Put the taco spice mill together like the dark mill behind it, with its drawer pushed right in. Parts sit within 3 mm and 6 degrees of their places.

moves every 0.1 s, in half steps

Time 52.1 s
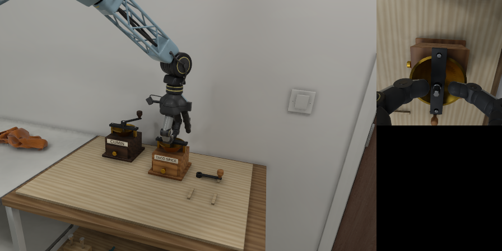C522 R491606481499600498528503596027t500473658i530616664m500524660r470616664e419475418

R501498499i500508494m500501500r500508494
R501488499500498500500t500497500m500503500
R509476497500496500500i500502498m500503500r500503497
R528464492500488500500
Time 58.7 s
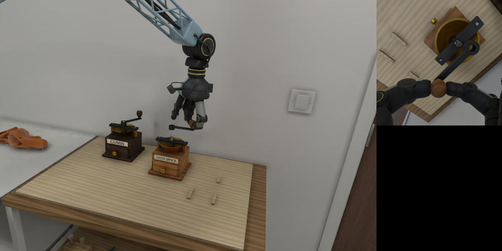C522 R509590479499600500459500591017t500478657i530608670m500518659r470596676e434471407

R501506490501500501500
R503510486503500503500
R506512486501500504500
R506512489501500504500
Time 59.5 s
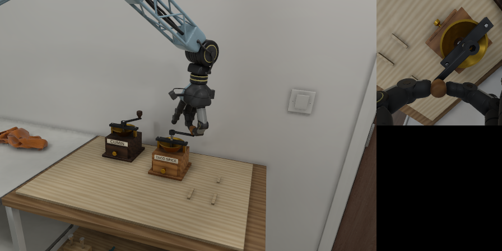C522 R510595475497600501459498591017t500478657i530608670m500518659r470596676e437471406

R500512500
R500512500
R500514500
R499512501
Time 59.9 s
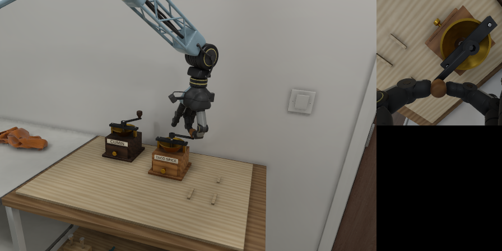C522 R510598475497600501459498591017t500478657i530608670m500518659r470596676e437473407

R499510501
R499506501
R497504500501500501500
R501504499503500506500
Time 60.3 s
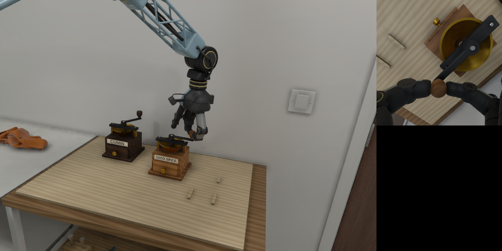C522 R509599476497600501459497591017t500478657i530608670m500518659r470596676e438473407

R504506499504500510500
R504506499
hold
hold
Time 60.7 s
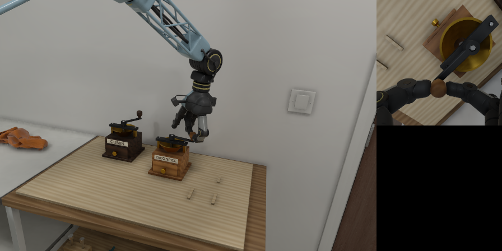C522 R510600476492600503459494591017t500478657i530608670m500518659r470596676e441475406

hold
hold
hold
Rt500510495m500483490r500499501
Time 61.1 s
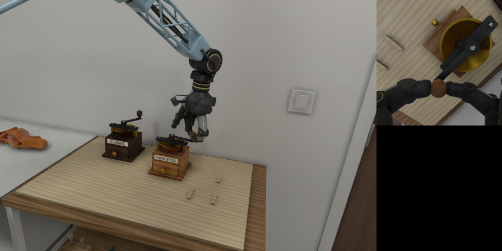C522 R510600476492600503459494591017t500478657i530608670m500518659r470596676e441475406

R501500499t500504498m500492496r500499500
Rt500499500m500499500r500500499
Rm500501500r500501500
Rt500499500r500501500
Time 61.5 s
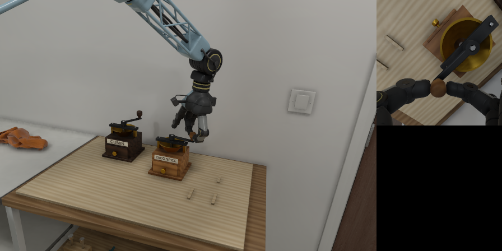C522 R510600475492600503459494591020t500476658i530608670m500519660r470596675e441475406

hold
Rt500498500m500501500
Rt500495500i500504497m500506499r500507497
Rt500494501i500509494m500507500r500517490
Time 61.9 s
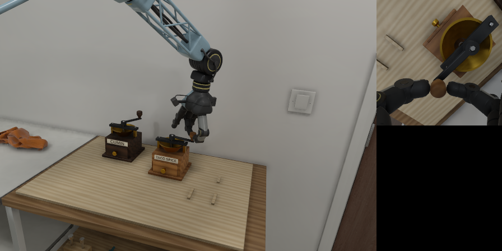C522 R510600475492600503459494591024t500474657i530609670m500521660r470597675e441475406

Rt500496500i500509493m500505500r500521487
Rt500500501i500509493m500501500r500516489
R500490500t500498500i500509493m500503500r500513490
R497478500t500495500m500506500
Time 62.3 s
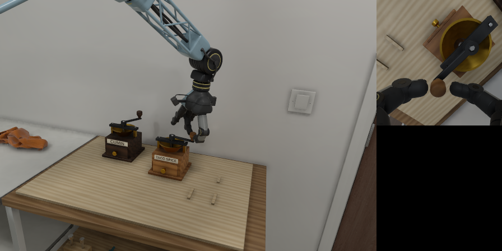C522 R510599475492600503459494591033t500470658i530620661m500527660r470620661e441475405

R493456496499500499500t500492501i500505496m500509501r500506495
R484436490t500489507i500503497m500511507
R473418484499500496500t500491508m500510509
R461412477497500494500m500506507
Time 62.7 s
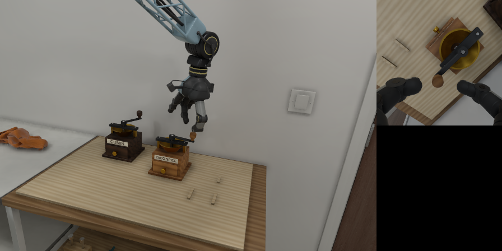C522 R506586473494600503459495591057t500460664i530624658m500540667r470624657e436466402

R453418473496500493500e435430477
R453430473496500493500
R462450479496500493500
R475468486
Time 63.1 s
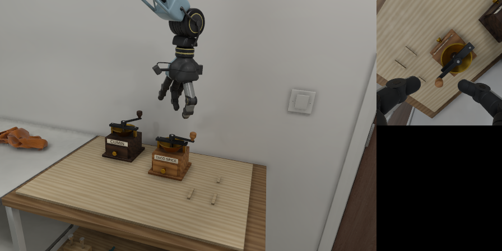C522 R498573468500600501459499591060t500458667i530624657m500541669r470624657e424452397

R489486491497500497500
R497496497t500499500
hold
hold
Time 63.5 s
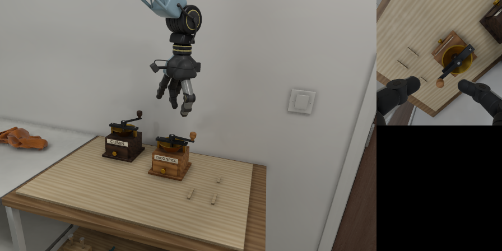C522 R497572467501600500459500591060t500457667i530624657m500541669r470624657e422451396

hold
hold
hold
hold
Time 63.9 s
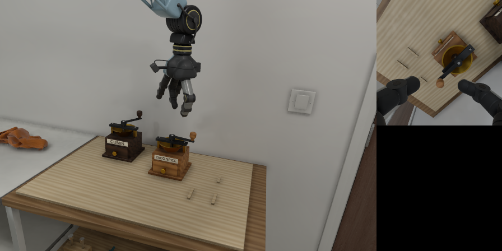C522 R497572467500600500459500591060t500457667i530624657m500541669r470624657e422451396

hold
hold
hold
hold
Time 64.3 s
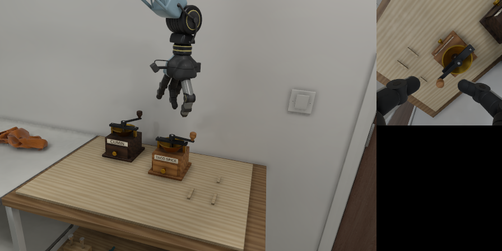C522 R497572467500600500459500591060t500457667i530624657m500541669r470624657e422451396

done
